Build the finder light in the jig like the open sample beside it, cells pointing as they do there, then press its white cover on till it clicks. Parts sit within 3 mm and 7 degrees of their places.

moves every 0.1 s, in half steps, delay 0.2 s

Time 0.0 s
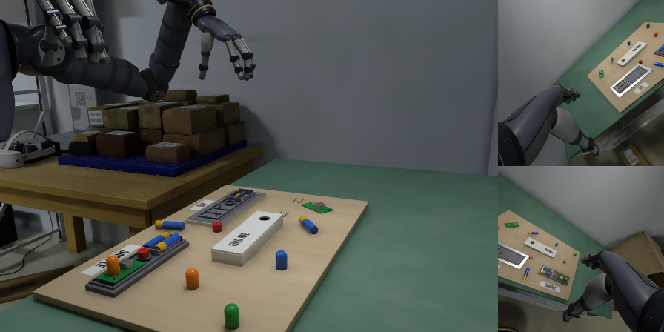C514 R441497396500600500583500444096t515488623i521606624m504606625r487607622l472604602e374460344 L485508498500600500417500556096t515512623i521394624m504394625r487393622l472396602e432515557

hold
Lm500502500
Li498500500m500519499r500511501l500502501
Li496500500m500544485r500542494l502524507
Li495500500m501556462r502564467l506554496
Lm502542456r503552448l507562468
Li498500500m502519468r502525456l504539454
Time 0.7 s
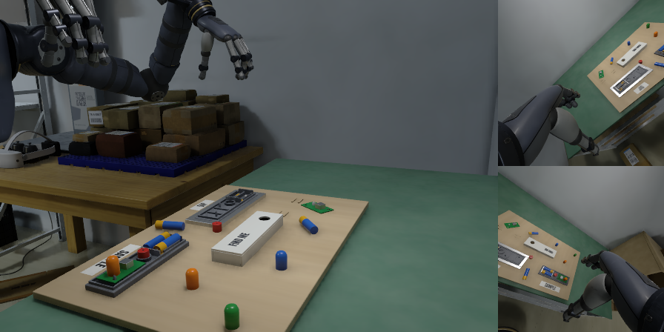C514 R441497396500600500583500444096t515488623i521606624m504606625r487607622l472604602e374460344 L485508498500600500417500556076t515512623i517395624m505447600r488449604l476436606e432515557

Ll502512462
Lm501501494r500500495
Lm500500495r500499495l501499494
Le505506494
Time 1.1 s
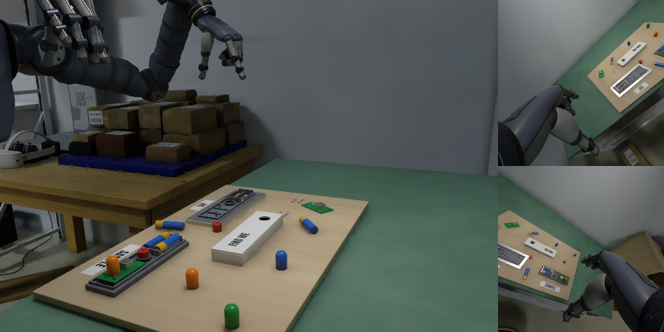C514 R441497396500600500583500444096t515488623i521606624m504606625r487607622l472604602e374460344 L485508498500600500417500556072t515512623i516395624m506457578r490461571l479461562e432515557

Ll500500499e510516486
Le513522481
Le516524476
Le517524474
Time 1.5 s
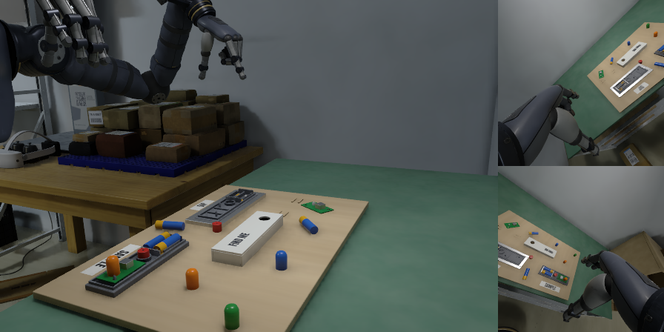C514 R441497396500600500583500444096t515488623i521606624m504606625r487607622l472604602e374460344 L486508498500600500417500556072t515512623i516395624m506457574r490460567l479461560e434518554

R495500497 L503502495500498500500t500495501i500504501e514518479
R481500485 L513512481500490500500t500488501i500511501e501490504
R468500472 L527522465500480500500i500512501e493458525
R458498465 L535528450500472500500t500489499i499514495e503454518
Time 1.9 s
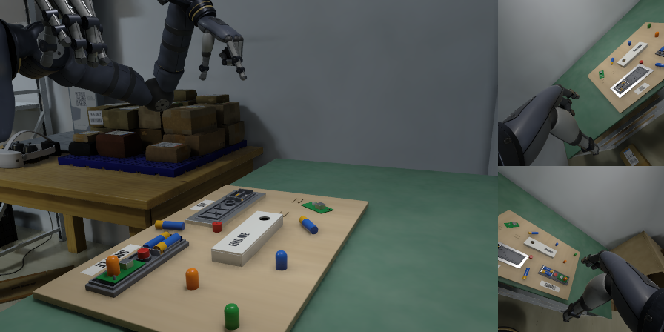C514 R439497394500600500583500444096t515488623i521606624m504606625r487607622l472604602e373460343 L488510495499600499414500551060t515504624i516403625m506457574r490460567l479461560e436520551

R453498462 L540532439499468498500t500489494i499513488e516448505
R457500463 L543534443499470498500t500487486i500513483e522448497
R463502469 L540532452500472500500t500489484i501510487e531476480
R466500473 L536530455499472498500t501491488i501503494
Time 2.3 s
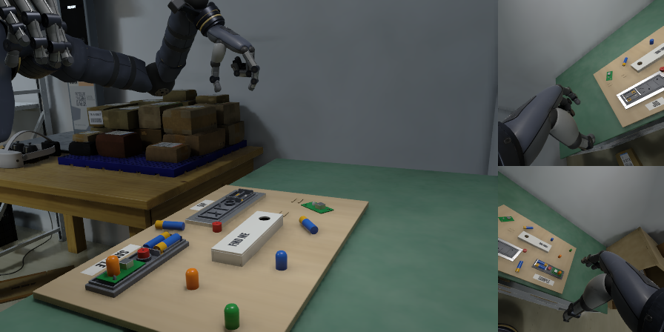C514 R430497387500600500583500444096t515488623i521606624m504606625r487607622l472604602e364461335 L495516484499600500406499533038t515491619i515419614m506457574r490460567l479461560e439508553

R469500474 L540532448499470498500i501502498
R474500477 L549538437500464500500t500496499i500503499r500500499
R480500481 L554544425500460500500t500499499i500501500
L557548422499458498500
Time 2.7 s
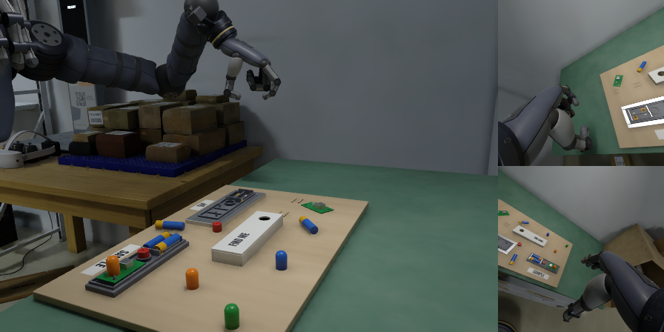C514 R423497381500600500583500444096t515488623i521606624m504606625r487607622l472604602e356463330 L506525471499600500400499506026t516482607i516425607m506457574r490460566l479461560e450515538

L556548424499458498500
L557548426501458497500
L557548426501458497500
R499500498 L556548424500456500500
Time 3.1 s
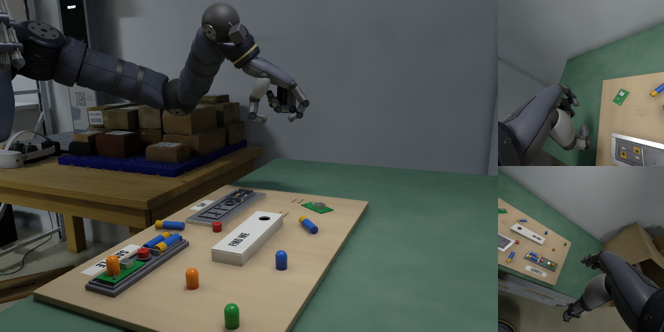C514 R422497381500600500583500444096t515488623i521606624m504606625r487607622l472604602e355463329 L518534456500600500402500478026t516482606i516424608m506457574r490460566l479461560e459523513

L553552429500460500500
L542556445499470498500
L527556466499478498500
L515548487
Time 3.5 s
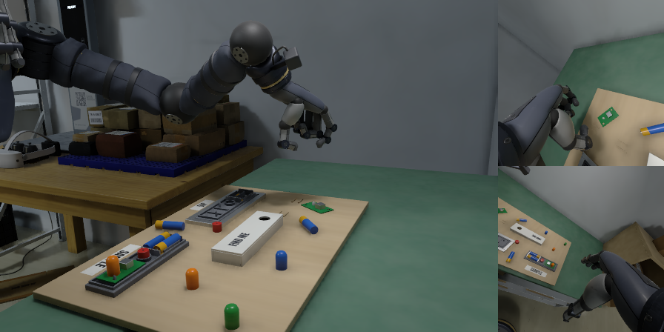C514 R422497380500600500583500444096t515488623i521606624m504606625r487607622l472604602e355463329 L529545440500600500413500451026t516482606i516424608m506457574r490460566l479461560e461523490

L506534498
L500518500500498500500
hold
hold
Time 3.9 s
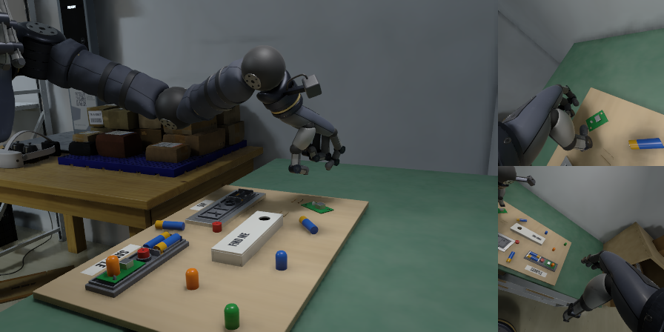C514 R422497380500600500583500444096t515488623i521606624m504606625r487607622l472604602e355463329 L531553438500600500416500446026t516482606i516424608m506457574r490460566l479461560e460525486

hold
hold
L501516504500502500500
L503534503e495510512
L501544502500502500500
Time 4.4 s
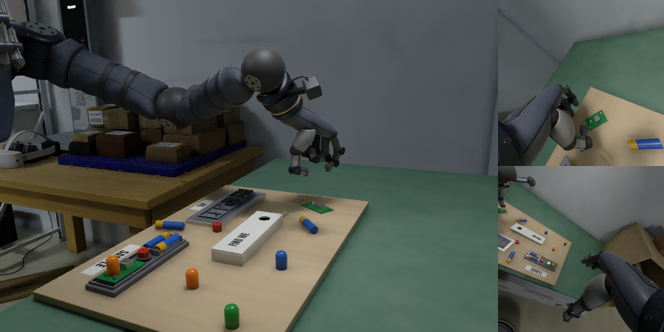C514 R422497380500600500583500444096t515488623i521606624m504606625r487607622l472604602e355463329 L531554438500600500415500447026t516482606i516424608m506457574r490460566l479461560e460526486

L500548500
L500548500
L499544498
L499534498
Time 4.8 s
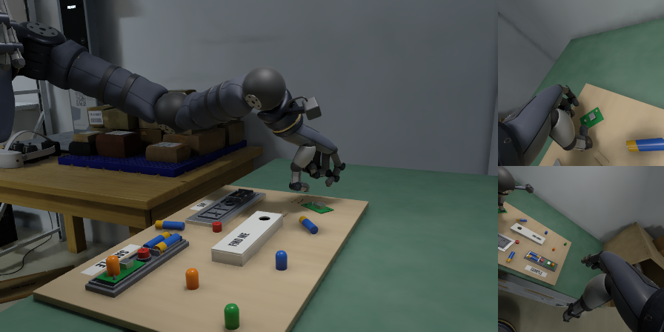C514 R422497380500600500583500444096t515488623i521606624m504606625r487607622l472604602e355463329 L531563439500600500415500447026t516482606i516424608m506457574r490460566l479461560e458529487

L500524500
L501510502
L498502501
hold
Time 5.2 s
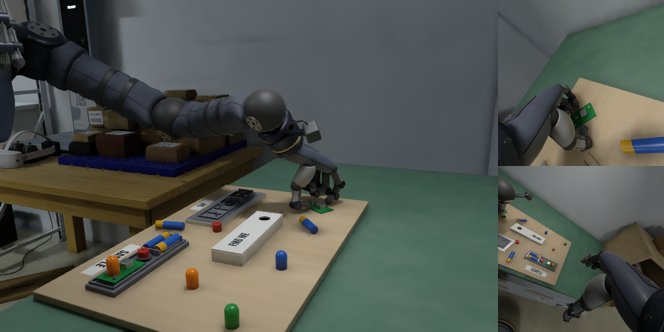C514 R422497380500600500583500444096t515488623i521606624m504606625r487607622l472604602e355463329 L531570439500600500415500447026t516482606i516425607m506457574r490460566l479461560e457531487

L500502500
Lt500496500i500504500
Lt501489500i501512501
Lt501489500
Lt500500499i500501500
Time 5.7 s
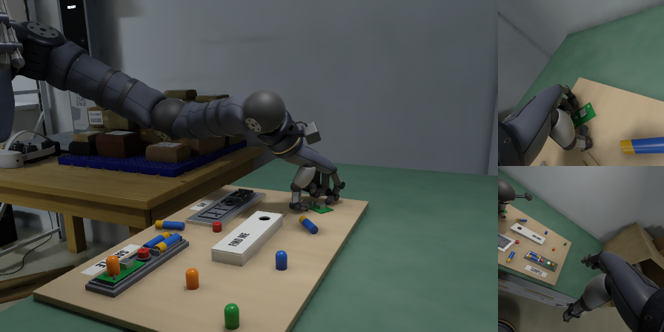C514 R422497380500600500583500444096t515488623i521606624m504606625r487607622l472604602e355463329 L531570439500600500415500447021t516478606i517428607m506457574r490460566l479461560e457531487

Lt500498498i500501498m500500497r500500498l500500498
Lt500497498i501503497r500500497l501500497
Lt501495499i501505499m500500497r500500497
Lt501494499m500500497r500500497l501499497
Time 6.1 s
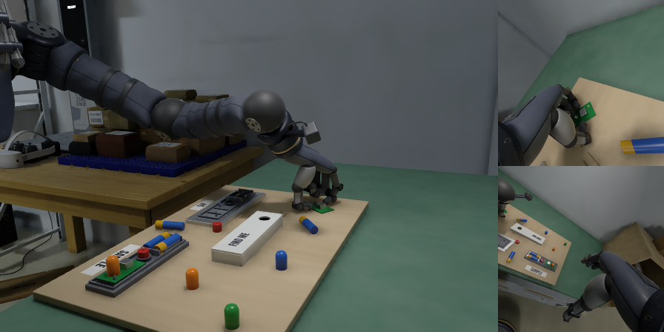C514 R422497380500600500583500444096t515488623i521606624m504606625r487607622l472604602e355463329 L531570439500600500415500447016t517475606i517432607m506457573r490460565l478461559e457531487

Li501506499m500500497r500500497
Lm500500497l500500498
Lt500494498m500500497r500500497l500500498
L500498500m500500497l500500498
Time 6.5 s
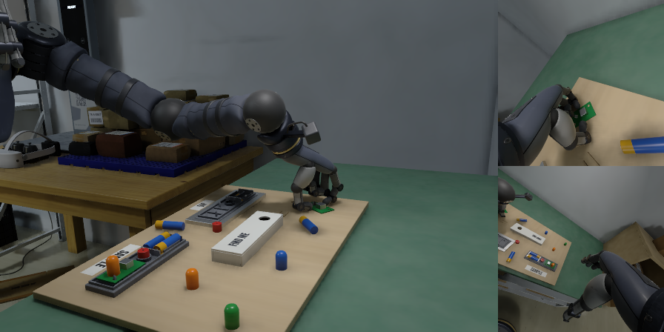C514 R422497380500600500583500444096t515488623i521606624m504606625r487607622l472604602e355463329 L531570439500600500415500447015t517475606i518432607m506456568r490460561l479460555e457531487

L500476500
L500454500500504500500m500500497r500499498l500499498
L491450499500524500500
L480462498500546500500
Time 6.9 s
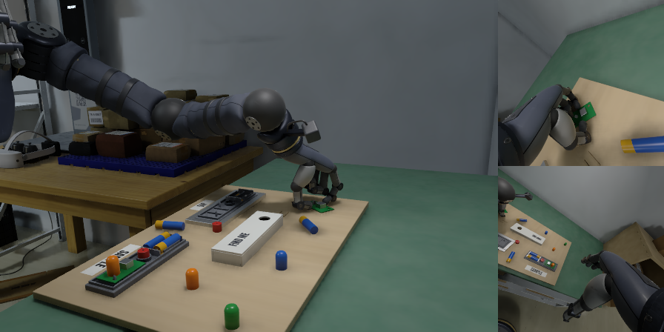C514 R422497380500600500583500444096t515488623i521606624m504606625r487607622l472604602e355463329 L531566438500600500415500448015t517474606i518432608m506456566r490460559l479460553e458530487

L476480497500560500500i501507497m500499499r500499499l500499499e498502568
L474494498500566500500e495500573
L474500498498568501500
L474500496498568501500r500499499
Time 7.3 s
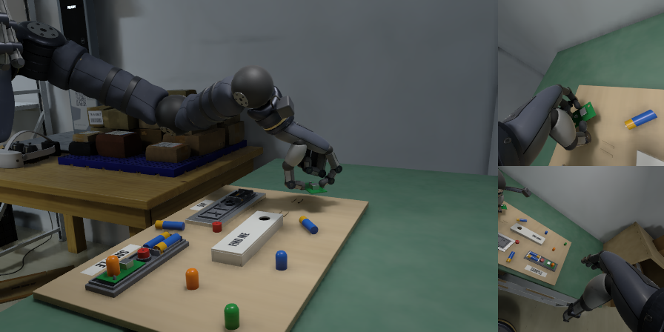C514 R422497380500600500583500444096t515488623i521606624m504606625r487607622l472604602e355463329 L527560438500600501402501482016t517474606i518432608m506456563r490459557l478459551e458530501

L474500496500568500500
L474500496500568500500
L475500495499566503500
L475500495499566503500
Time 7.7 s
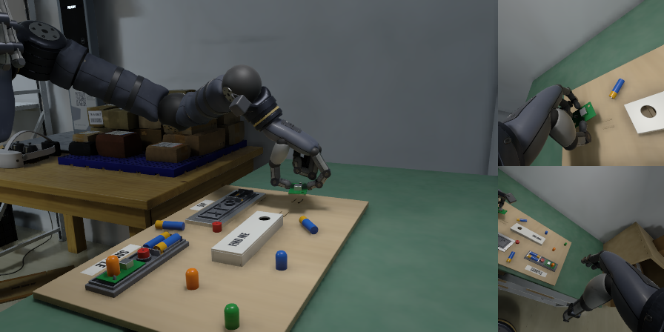C514 R422497380500600500583500444096t515488623i521606624m504606625r487607622l472604602e355463329 L520560437501600501408500540016t517474606i518432608m506455563r490458556l478458551e455529513

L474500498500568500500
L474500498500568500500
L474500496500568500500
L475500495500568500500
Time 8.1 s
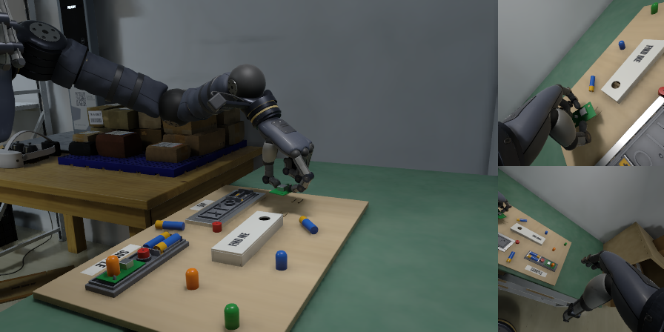C514 R422497380500600500583500444096t515488623i521606624m504606625r487607622l472604602e355463329 L515560436500600500435500576016t517474606i518432608m506455563r490458556l478458551e455527519

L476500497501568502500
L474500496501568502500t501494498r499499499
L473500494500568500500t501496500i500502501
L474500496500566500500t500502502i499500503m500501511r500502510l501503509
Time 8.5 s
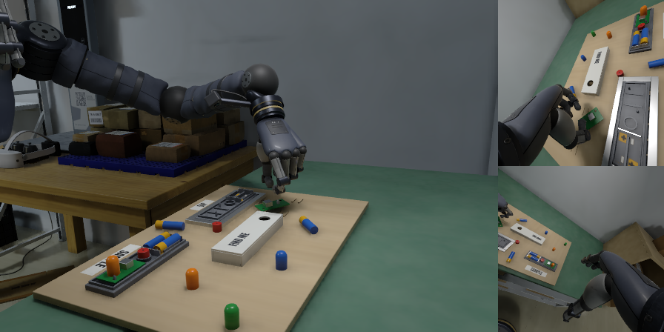C514 R422497380500600500583500444096t515488623i521606624m504606625r487607622l472604602e355463329 L510560435500600501482499598008t517469604i518438605m506455563r490458556l478458551e456526516

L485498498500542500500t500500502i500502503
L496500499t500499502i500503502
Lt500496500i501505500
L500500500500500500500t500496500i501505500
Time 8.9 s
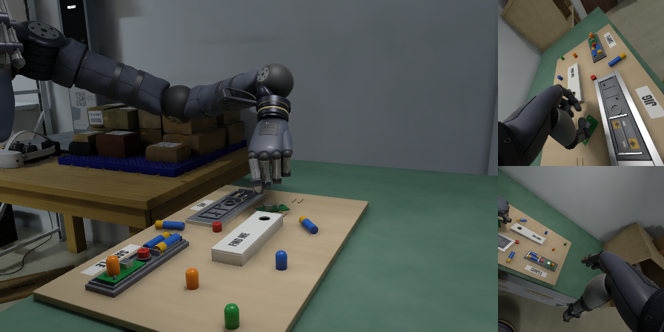C514 R422497380500600500583500444096t515488623i521606624m504606625r487607622l472604602e355463329 L505559434500600500520500598004t518468606i518440608m506457573r490460565l479461559e458525511

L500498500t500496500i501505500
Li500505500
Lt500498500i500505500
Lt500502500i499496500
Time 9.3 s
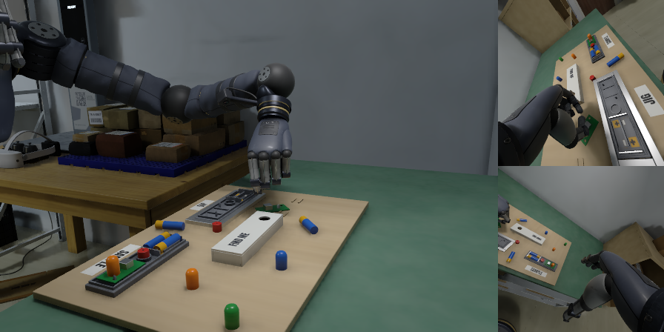C514 R422497380500600500583500444096t515488623i521606624m504606625r487607622l472604602e355463329 L505559434500600500520500598000t518464607i519445608m506457574r490460566l479461560e458525511

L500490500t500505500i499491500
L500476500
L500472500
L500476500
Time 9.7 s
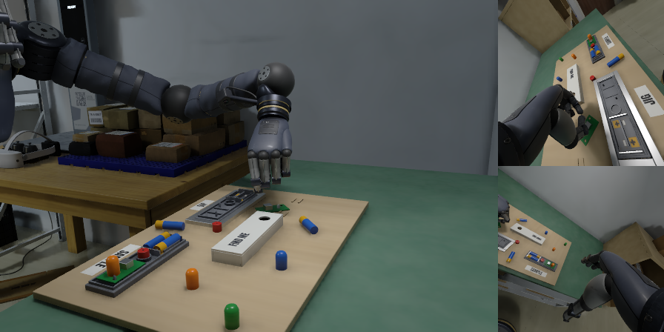C514 R422497380500600500583500444096t515488623i521606624m504606625r487607622l472604602e355463329 L505558434500600500520500598002t518466607i518441608m506456574r490460566l479461560e458524511

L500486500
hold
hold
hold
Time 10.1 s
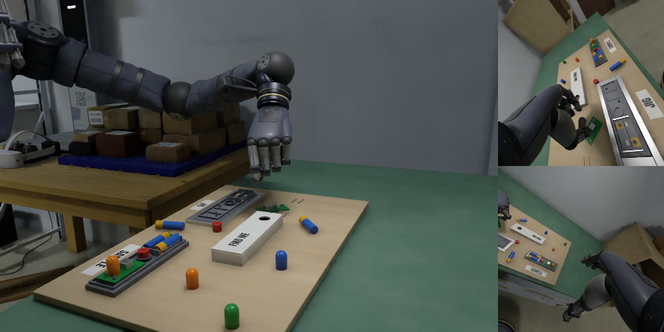C514 R422497380500600500583500444096t515488623i521606624m504606625r487607622l472604602e355463329 L505554434500600500520500598005t518468607i518438608m506456574r490460566l479461560e459523511

Lt500502503i499497504
L498498501t500512512i497486513
Lt501527518i497469517
Lt499537514i498464511
Lt498530506i500471502
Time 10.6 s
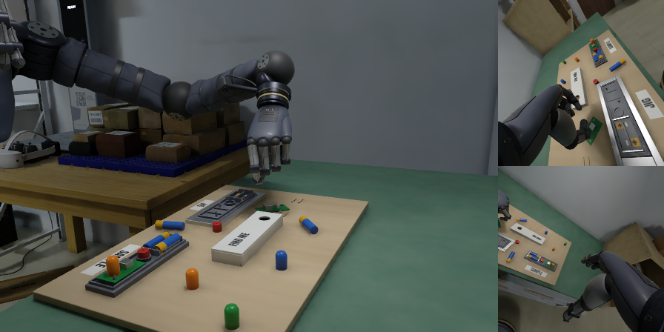C514 R422497380500600500583500444096t515488623i521606624m504606625r487607622l472604602e355463329 L505553434500600500520500598035t518486622i515415625m506456574r490460566l479461560e459523511

Lt497518499
L500500500t498508498
hold
Lt499497501i500502501
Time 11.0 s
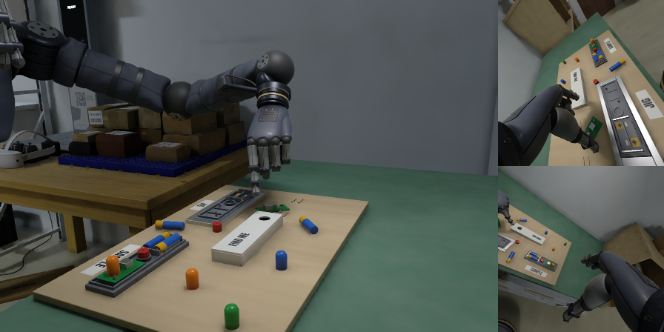C514 R422497380500600500583500444096t515488623i521606624m504606625r487607622l472604602e355463329 L505554434500600500520500598069t516510624i515396624m506456574r490460566l479461560e459523511

L501490502500494500500t500488501i500511501
L503480503500484500500i500512501
L506482505500468500500t500489500i500512500
L507492508500452500500t500490500i500510500
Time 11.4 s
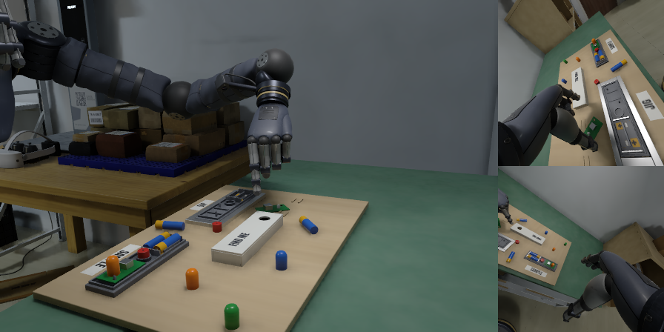C514 R422497380500600500583500444096t515488623i521606624m504606625r487607622l472604602e355463329 L506551435500600500511500599053t515500625i515408626m506456574r490460566l479461560e459523512

L507500510500448500500t500489500i500511500
L507500510500452500500t500488500i500511500
L504506507498464501500t500490500i500511500
L501514502498478501500t500491500i500512500
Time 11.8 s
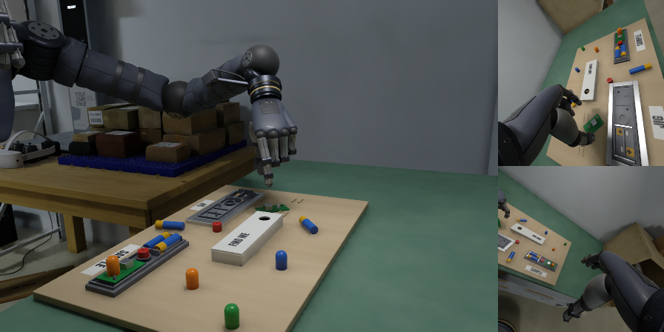C514 R422497380500600500583500444096t515488623i521606624m504606625r487607622l472604602e355463329 L507551437500600500474500597034t515487625i515421626m506456574r490460566l479461560e456523519

L501510502500490500500t500491500i500511500
Lt500491500i500506500
L500500500t500499499i500504499
Lt501495498i501508498m500500498r500500498l500499498
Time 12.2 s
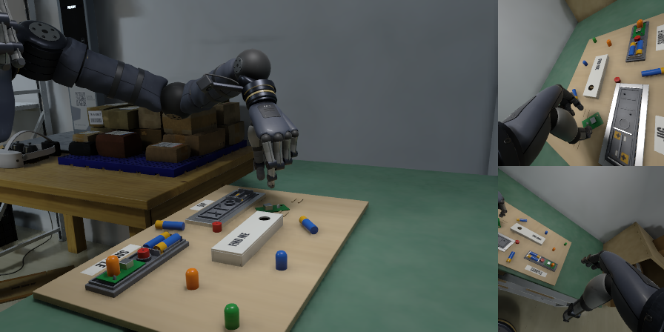C514 R422497380500600500583500444096t515488623i521606624m504606625r487607622l472604602e355463329 L507552437500600500467500595019t515478625i515432626m506456574r490460566l479461560e455524521

Lt500499500i500501500m500500501r500500501l500499500
Lt500495500i500503500m499500500r500500499l500500499
Lt500493499i500505499m500500498r500500498l500500498
L500500500t499500500i499498500m500500501r500500501l500500501
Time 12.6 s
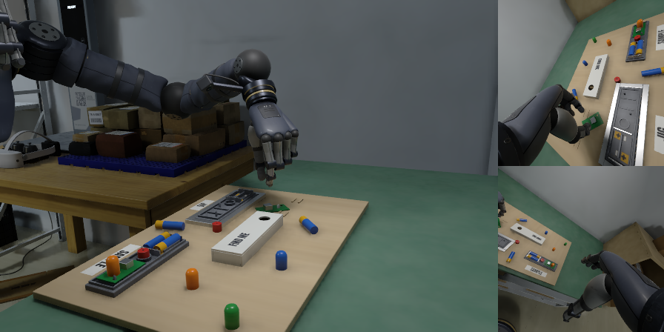C514 R422497380500600500583500444096t515488623i521606624m504606625r487607622l472604602e355463329 L507553437500600500468500595014t516475624i516435625m506457574r490460566l479461559e455524521

Lt499501501m500500501r500500501
L502514499l500500501
L502532499500502500500l501500500
L502542499500504500500
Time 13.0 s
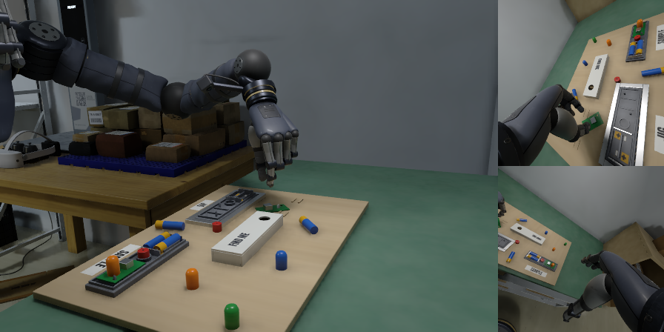C514 R422497380500600500583500444096t515488623i521606624m504606625r487607622l472604602e355463329 L508554437500600500468500595013t515474625i515434625m506457574r490460566l478461560e455524521

L500544500
L500538500
L499526498
L497514499
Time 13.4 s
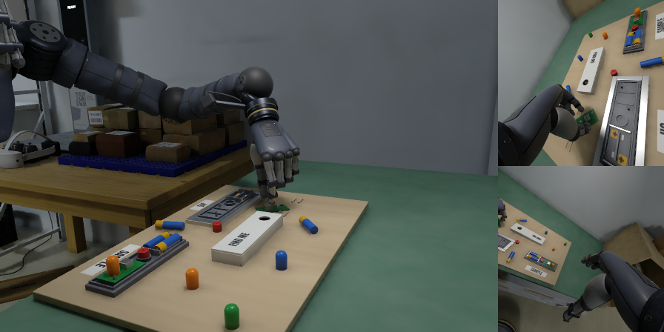C514 R422497380500600500583500444096t515488623i521606624m504606625r487607622l472604602e355463329 L508563437500600500469500595014t515474625i515434625m506457574r490460566l479461559e454528521

hold
hold
Lt500495499i500501500
Lt500493499i500504500
hold
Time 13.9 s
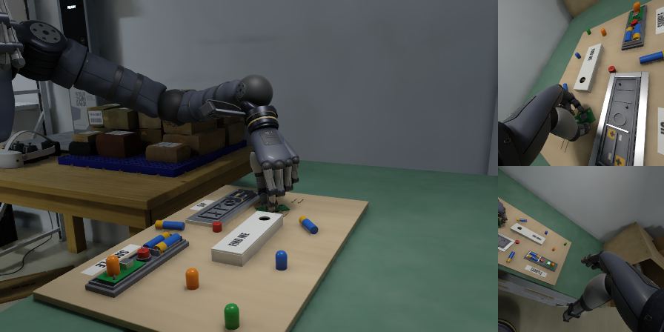C514 R422497380500600500583500444096t515488623i521606624m504606625r487607622l472604602e355463329 L508565437500600500469500595011t515472624i515434625m506457574r490460566l479461559e453528521

Lt500496500i500504500
Lt500497500i500504500
Lt500497500i500504500
Lt500499499i500502499
Lt501495498i501506498m500500498r500500499l500500499
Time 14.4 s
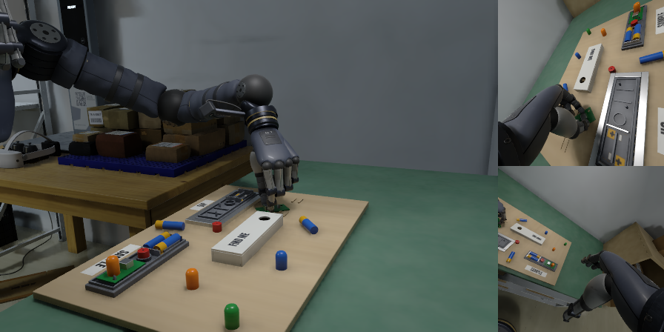C514 R422497380500600500583500444096t515488623i521606624m504606625r487607622l472604602e355463329 L508565437500600500469500595005t515467624i515438626m506457574r490460566l479461559e453528521

Lt501494498i501506498m500500497r500500497l500500497
hold
Lt501494498i501505498m500500497r500500497
Lt501492498i501506498m500500497r500500497l500500498
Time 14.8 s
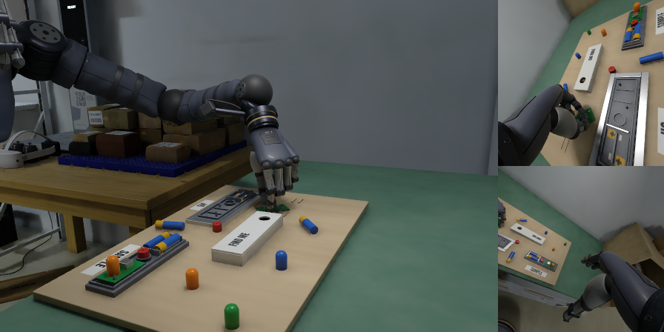C514 R422497380500600500583500444096t515488623i521606624m504606625r487607622l472604602e355463329 L508564437500600500469500595003t515466624i516440625m506456572r490460564l479461558e453528521

Li501507498m500500497l501499498
Lt501493498i501506498r500500498
Lt500497499i500502499m501500500r500500501l501500500
Lt500501500i500499500m500500502l500501501
Lt500502500i500498500
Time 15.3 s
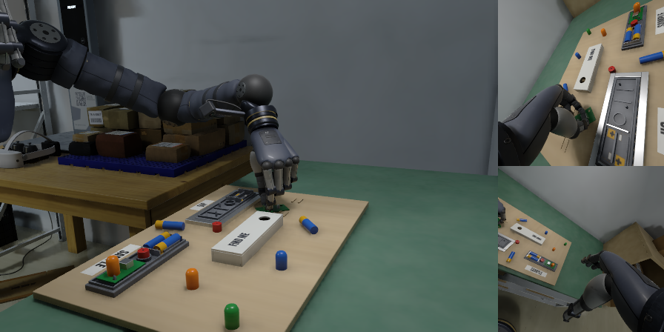C514 R422497380500600500583500444096t515488623i521606624m504606625r487607622l472604602e355463329 L508565437500600500469500595002t515466624i516440624m507456569r490460561l479460555e453528521

Lt500502500i500498500
Ll500500501
Lt500501500
L500502500
Lt500499501i499498501m500500504r500500504l500500503
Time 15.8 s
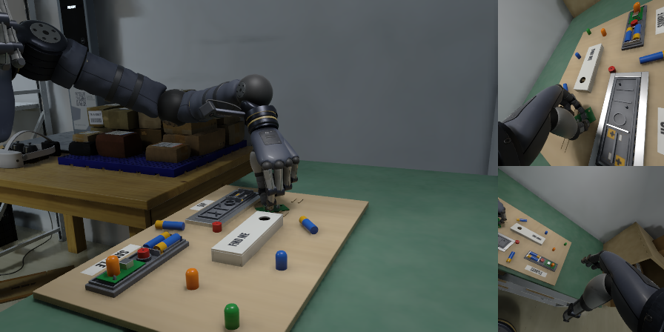C514 R422497380500600500583500444096t515488623i521606624m504606625r487607622l472604602e355463329 L508565437500600500469500595006t515468624i516439624m506456571r490460562l479461557e453528521

L500504500t500497501i499500501
Li499501501
Lt500495500i500502501
L501504502502500499500t500499500i500503501
Lt500494498i500502499
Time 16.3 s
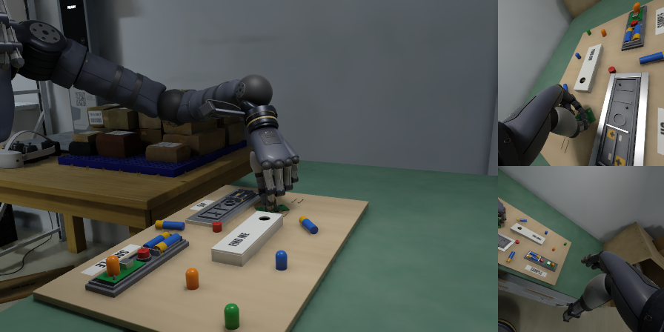C514 R422497380500600500583500444096t515488623i521606624m504606625r487607622l472604602e355463329 L508564437500600499469501595004t515467625i516440625m506456574r490460566l479461559e453528521

Lt501490497i501506497m500500497r500500498l500500498
Lt501488496i501508497r500500497l501500497
Lm500500497
Lm500500497r500500497l501499497
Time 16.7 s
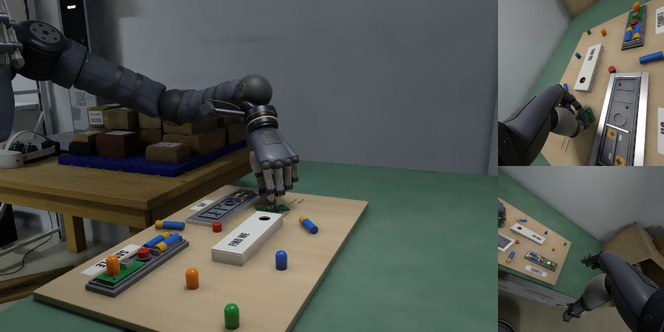C514 R422497380500600500583500444096t515488623i521606624m504606625r487607622l472604602e355463329 L508564437500600500469500595002t515465624i516440625m506456572r491460564l479461557e453528521

Lm500500497r500500497
Lm500500497l500500498
Lm500500497r500500497l500500498
L500504500
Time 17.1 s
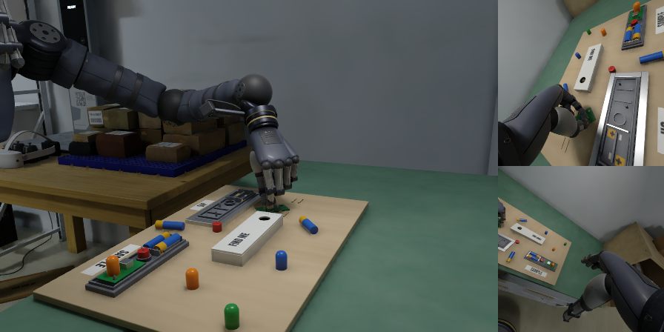C514 R422497380500600500583500444096t515488623i521606624m504606625r487607622l472604602e355463329 L508564437500600500469500595002t515465624i516440625m506456569r491460561l479460555e453528521

L500484500i501508497m500500497r499499497l500499498
L500460500500502500500
L495452497500520500500t501491497m500500497l500499498
L485462498500544500500
L480476496500558500500m500499498r500499499l500499499
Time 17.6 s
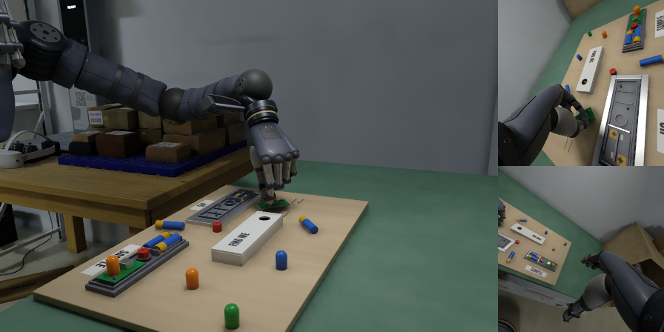C514 R422497380500600500583500444096t515488623i521606624m504606625r487607622l472604602e355463329 L508559437500600500472500596002t515464624i516440625m507456566r490459558l479459552e455526520

L480492496500564500500
L480500496501568502500
L478500496501568502500m500500499r500498499
L477500494500568500500
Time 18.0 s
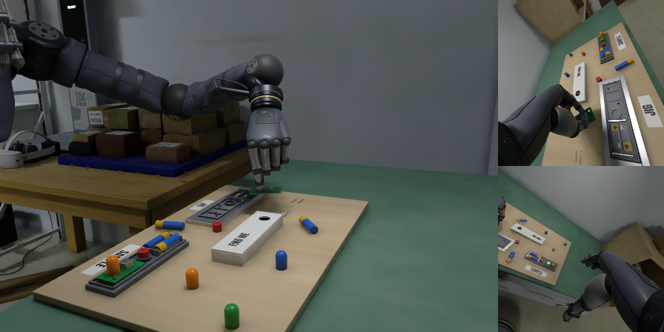C514 R422497380500600500583500444096t515488623i521606624m504606625r487607622l472604602e355463329 L503555436500600500523500597002t515465624i516440625m507455563r490459557l478458551e458524513

L478500496500568500500
L478498496500568500500
L478498496502566499500
L477500494502566499500e513474454
